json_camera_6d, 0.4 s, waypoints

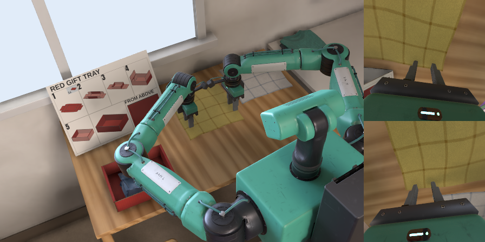R 213 -69 1752, 9 69 72, -39 -64 66, 36. L 28 0 1711, 10 69 72, 40 64 -66, 36. Base. Camera 2040, -9 -68 -72
{"right": {"position": [0.213, -0.069, 1.752], "rotation": [-0.914, 0.344, -0.214, -0.395, -0.635, 0.663], "gripper": 0.036}, "left": {"position": [0.028, 0.000, 1.711], "rotation": [0.911, -0.353, 0.216, 0.402, 0.635, -0.659], "gripper": 0.036}, "base": [0.000, 0.000, 0.000]}

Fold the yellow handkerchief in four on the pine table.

{"right": {"position": [0.201, -0.102, 1.793], "rotation": [-0.914, 0.347, -0.212, -0.395, -0.639, 0.660], "gripper": 0.036}, "left": {"position": [0.003, -0.029, 1.749], "rotation": [0.910, -0.353, 0.216, 0.403, 0.637, -0.657], "gripper": 0.036}, "base": [0.000, 0.000, 0.000]}
